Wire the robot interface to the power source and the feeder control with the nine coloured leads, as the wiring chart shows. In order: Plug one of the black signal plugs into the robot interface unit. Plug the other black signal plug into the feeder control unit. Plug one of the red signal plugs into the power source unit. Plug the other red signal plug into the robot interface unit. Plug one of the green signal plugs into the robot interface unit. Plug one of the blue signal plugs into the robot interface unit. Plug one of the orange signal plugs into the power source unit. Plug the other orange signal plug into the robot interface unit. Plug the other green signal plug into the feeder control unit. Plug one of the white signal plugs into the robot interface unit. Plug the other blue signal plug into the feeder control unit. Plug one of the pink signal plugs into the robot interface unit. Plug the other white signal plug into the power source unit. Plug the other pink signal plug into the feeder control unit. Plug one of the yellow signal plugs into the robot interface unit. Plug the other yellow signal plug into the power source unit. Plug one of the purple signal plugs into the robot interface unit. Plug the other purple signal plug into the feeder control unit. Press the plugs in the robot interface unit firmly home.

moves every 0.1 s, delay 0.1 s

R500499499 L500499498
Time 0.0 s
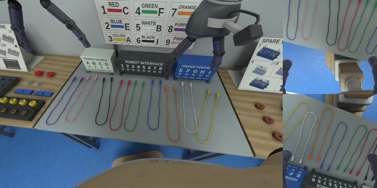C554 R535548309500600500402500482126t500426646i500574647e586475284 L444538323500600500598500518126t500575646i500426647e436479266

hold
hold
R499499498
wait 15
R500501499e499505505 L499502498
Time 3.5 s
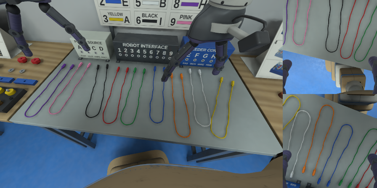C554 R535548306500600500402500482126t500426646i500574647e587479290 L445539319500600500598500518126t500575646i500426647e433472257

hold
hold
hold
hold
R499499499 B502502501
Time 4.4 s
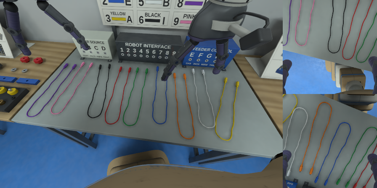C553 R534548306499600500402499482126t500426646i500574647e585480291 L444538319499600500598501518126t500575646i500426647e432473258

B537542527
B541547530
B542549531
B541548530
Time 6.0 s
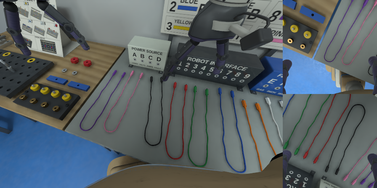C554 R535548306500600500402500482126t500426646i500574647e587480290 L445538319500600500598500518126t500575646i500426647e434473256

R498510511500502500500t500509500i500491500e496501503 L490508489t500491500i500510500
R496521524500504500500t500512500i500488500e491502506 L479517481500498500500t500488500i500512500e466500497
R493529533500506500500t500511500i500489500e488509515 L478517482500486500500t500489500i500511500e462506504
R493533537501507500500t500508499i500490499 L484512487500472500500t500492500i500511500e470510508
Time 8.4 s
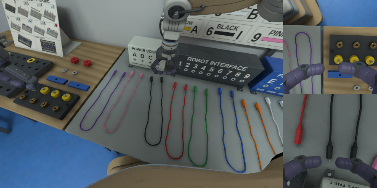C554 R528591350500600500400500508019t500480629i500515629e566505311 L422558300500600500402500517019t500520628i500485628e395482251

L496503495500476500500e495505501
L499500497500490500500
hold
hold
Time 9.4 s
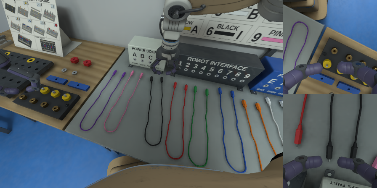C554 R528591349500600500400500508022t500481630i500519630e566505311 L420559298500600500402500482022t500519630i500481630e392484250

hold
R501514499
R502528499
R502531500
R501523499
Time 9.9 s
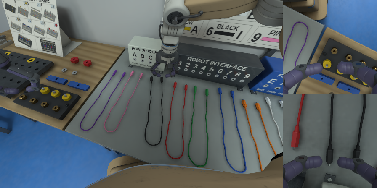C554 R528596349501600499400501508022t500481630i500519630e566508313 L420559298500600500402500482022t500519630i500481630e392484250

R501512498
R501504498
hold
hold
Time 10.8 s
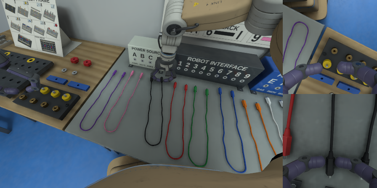C554 R529603349500600500400500508013t500485630i500515630e566512315 L420559298500600500402500482022t500519630i500481630e392484250

Rt500503500i500495500
Rt500501499i500495498
Rt500501498i500495497
R501497499t500503498i500494497
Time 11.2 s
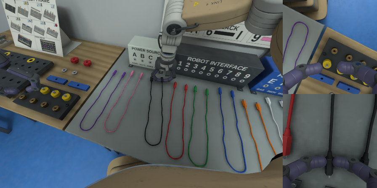C554 R529603349500600500400500508008t500487630i500511631e566512315 L420559298500600500402500482022t500519630i500481630e392484250

R500484499
R501469498t500504499
R506460489500501500500t500505498i500494497e510474489
R513461478500503500500i500493496e520473488
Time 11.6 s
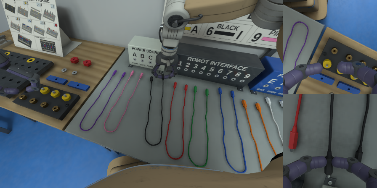C554 R529595349500600500400500508006t500487630i500510630e567509313 L420559298500600500402500482022t500519630i500481630e392484250

R521472465500504500500t500506497i500492496e534478488
R527487456499504500500i500491495e542488489
R535494454499504500500e547494488
R540496460499505500500t500507496i500489494e547498487
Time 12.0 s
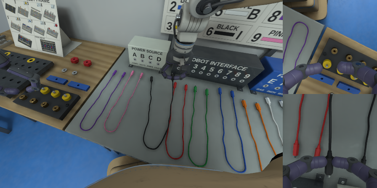C554 R537586335500600501401500513006t500488630i500511631e581499308 L420559298500600500402500482022t500519630i500481630e392484250

R546497468499505500500e549501484 L501498499500500500500
R551498476499504500500t500508495i500487493e548505481 L501499499
R555499480499504499500e548507477
R555499482499504499500t500509495i500486492e544503471
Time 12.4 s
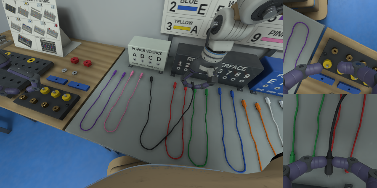C554 R557585323499600501402499519006t500488630i500510631e602499301 L420560298500600500402500482022t500519630i500481630e391484250

R556500482499505499500t500510494i500485491e543506468
R553500485499504500500e539513470
R544502505499504499500t500511493i500484490e524514484
R535506527499504499500e506511501
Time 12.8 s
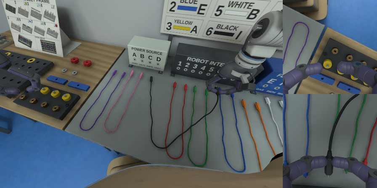C554 R579585317499600501403499525006t500488630i500510631e621503288 L420559298500600500402500482022t500519630i500481630e391484251

R526511541499504499500t500512492i500482488e492506514
R520515545500504499500e485504521
R514514538
R509511526t500513491i500480487
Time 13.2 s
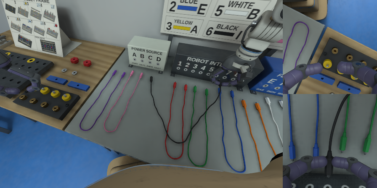C554 R589591334499600499405499530006t500488630i500510631e620507290 L420560298500600500402500482022t500519630i500481630e391484251

R505506512
Rt500514490i500479485
R500499500
Rt500515490i500478484
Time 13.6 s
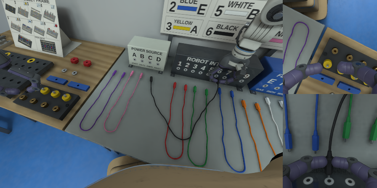C554 R591593339500600500405500530006t500488630i500510631e617508294 L420560298500600500402500482022t500519630i500481630e391484250

hold
Rt500516489i500477483
R499498499t500516488i500476482
R498498499
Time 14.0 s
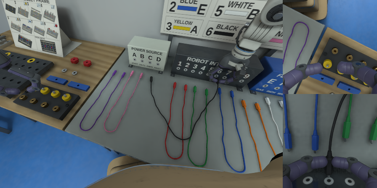C554 R591593339500600500405500530005t500488630i500510631e618508294 L420560298500600500402500482022t500519630i500481630e391484251

Rt500517488i500475481
hold
Rt500518487i500474480
Rt500518486i500473479
R500499500
R502500503
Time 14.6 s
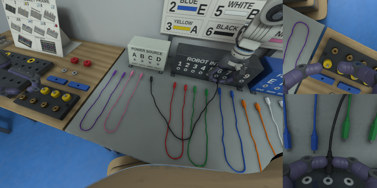C554 R590593339500600500405500530005t500488630i500510631e617508294 L420560298500600500402500482022t500519630i500481630e391484251

R503500506
R503499508
R503498509
R503498510
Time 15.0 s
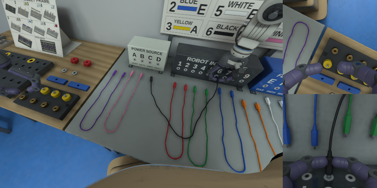C554 R592594342500600500405500530005t500488630i500510631e616508296 L420560298500600500402500482022t500519630i500481630e391484251

R503498510
hold
hold
hold
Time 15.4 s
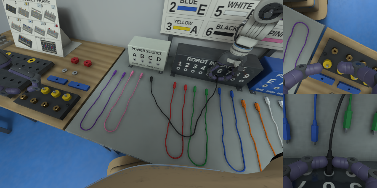C553 R592594344500600499405500530005t500489630i500510631e614508298 L420560298500600500402500482022t500519630i500481630e392484251

R500498500t500514490i500478485
R499498498t500505497i500492496
Rt500499500i500501500
R499496497t500497500i500503500
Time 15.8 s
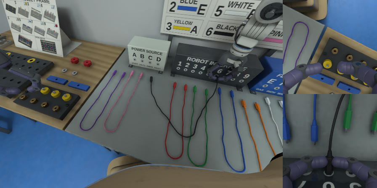C554 R592594344500600500405500531006t500488630i500510631e615508297 L420560298500600500402500482022t500519630i500481630e391484251

R496483492t500495500i500505500
R489471488t500491500i500509500
R471475492500498500500t500495500i500507500
R453485499500497499500i500504500
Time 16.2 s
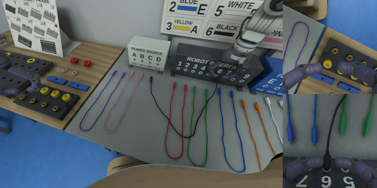C554 R589586341499600501405499530019t500481630i500517631e615506295 L420560298500600500402500482022t500519630i500481630e391484251

R444495505499496499500
R441498507499495500500
R442499507500495501500
R443498507500495501500
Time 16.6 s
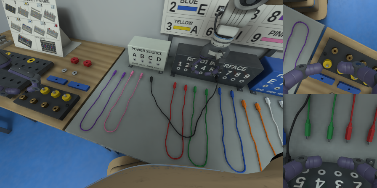C554 R566584343501600500403501524022t500480630i500519631e602502302 L420560298500600500402500482022t500519630i500481630e391484250

R443498507500495501500e452498515
R443499507500495501500e449499512
R444499507501496501500e448502510
R444499508501496501500e445504507
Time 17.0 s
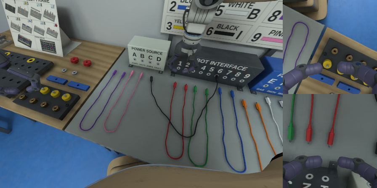C554 R542584346501600499402501517022t500480630i500519631e582501308 L420559298500600500402500482022t500519630i500481630e392484250

R443499508501495501500
R445501507501495501500
R458512505501496500500
R474521503
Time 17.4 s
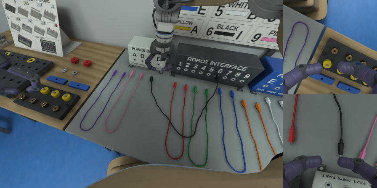C554 R519585350500600500401500511022t500480630i500519631e559503310 L420560298500600500402500482022t500519630i500481630e392484250

R490516501500499501500
hold
R502500499
hold
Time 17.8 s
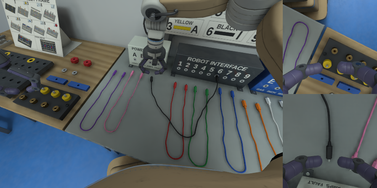C554 R515591350500600499400500510022t500480630i500519631e552509310 L421560298500600500402500482022t500519630i500481630e392484250

R501502499
R502514500501500500500
R503528500501499500500
R503531500
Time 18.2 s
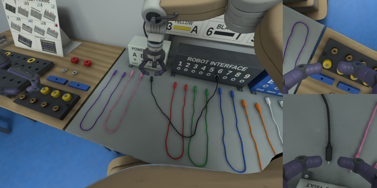C554 R515595351500600500400500509022t500480630i500519631e552510311 L420560298500600500402500482022t500519630i500481630e392484250

R502524500
R502513499
hold
R501499498
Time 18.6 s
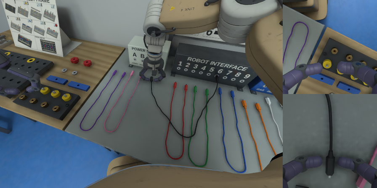C554 R515604351500600500400500509022t500480630i500519631e553516313 L420560298500600500402500482022t500519630i500481630e392484250

hold
Rt500507500i500494500
hold
hold
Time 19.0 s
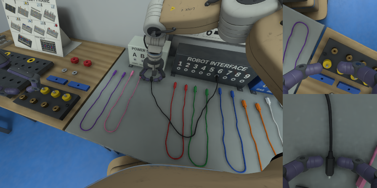C554 R515604351500600500400500509016t500484630i500517631e553516314 L420560298500600500402500482022t500519630i500481630e392484250

Rt500503500i500494500
Rt500501498i500495497
R501499499t500508494i500484490
Rt500514489i500476482
Rt500516488i500476481
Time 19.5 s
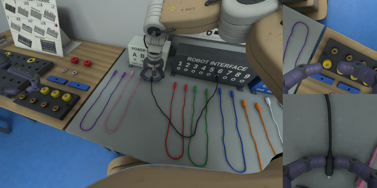C554 R515604351500600500400500509008t500487629i500512630e553516314 L420560298500600500402500482022t500519630i500481630e392484250

R501496498t500517489i500476483
R501483498
R502467498
R507455495500497500500i500475482
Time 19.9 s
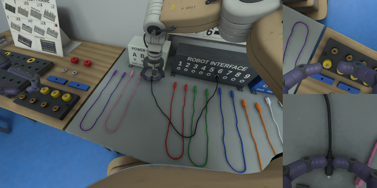C554 R515601351500600501400500509006t500488629i500511630e553515313 L420560298500600500402500482022t500519630i500481630e392484250

R515453491500494500500
R531468483500493500500e533473494
R545485476499493500500e552480496
R552495472499493500500e558488495
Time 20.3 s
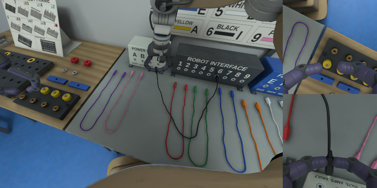C554 R521585348500600501400500502005t500489629i500511630e562503310 L421560298500600500402500482022t500519630i500481630e392484250

R554497471499493500500e558493492
R553497471499493499500e554495488
R553497471499493499500e553497484
R552498471499493499500e550500481
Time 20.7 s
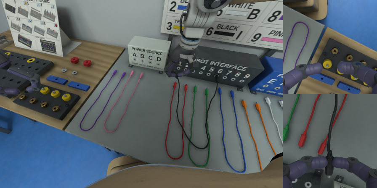C554 R542583337499600502400500492005t500489629i500511630e587498306 L420560298500600500402500482022t500519630i500481630e391484250

R552498472499493500500e549503477
R547498474499495500500
R539498478499497499500
R523498486e516500487
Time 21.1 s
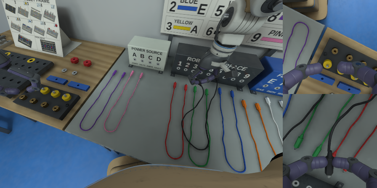C554 R563582326499600502402499483005t500489629i500511630e608499297 L420559298500600500402500482022t500519630i500481630e391484250

hold
hold
hold
hold
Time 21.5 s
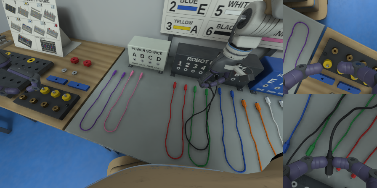C554 R569582323500600501402500481005t500489629i500511630e612499293 L420559298500600500402500482022t500519630i500481630e391484251

hold
R501499498
hold
R501499499
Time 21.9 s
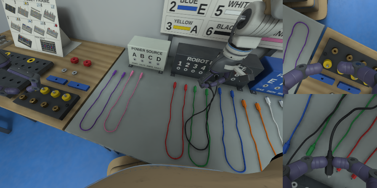C554 R569582323500600501402500482005t500489629i500511630e612499293 L420559298500600500402500482022t500519630i500481630e391484251

hold
hold
hold
B500497497
B500489488
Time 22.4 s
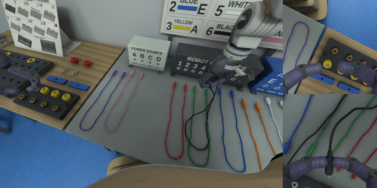C554 R569582323500600501402500482005t500489629i500511630e613499293 L420559298500600500402500482022t500519630i500481630e391484250

B499477475
B498464462
B497453451
B496445441
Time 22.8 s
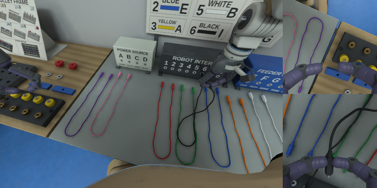C554 R570582323500600501402500482005t500489629i500511630e610499294 L421559298500600500402500482022t500519630i500481630e390484248

B495438434
B494434430
B494434430
B495435431
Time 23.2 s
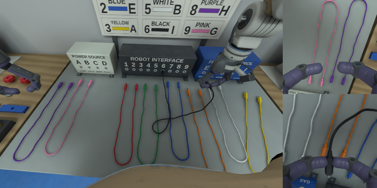C554 R569582322500600501402500482005t500489629i500511630e607499295 L420560298500600500402500482022t500519630i500481630e387484246

B496442438
B496447444
B497457455
B498469467
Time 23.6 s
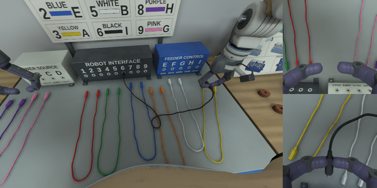C554 R569582322500600501402500482005t500489629i500511630e608499294 L420559298500600500402500482022t500519630i500481630e388484248

B499482481
hold
hold
hold
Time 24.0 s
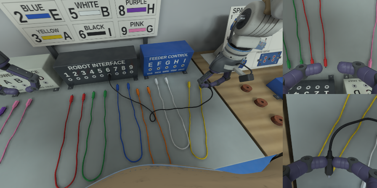C554 R568582323500600501402500481005t500489629i500511630e612499293 L420559298500600500402500482022t500519630i500481630e390484250

R502499499
hold
hold
hold
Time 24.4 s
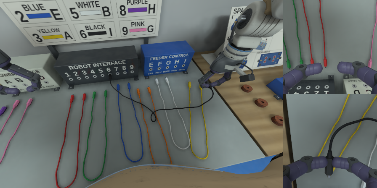C554 R569582323500600501402500482005t500489629i500511630e612499293 L420559298500600500402500482022t500519630i500481630e391484251

R494503516
R489508534
R486512546
R485513550
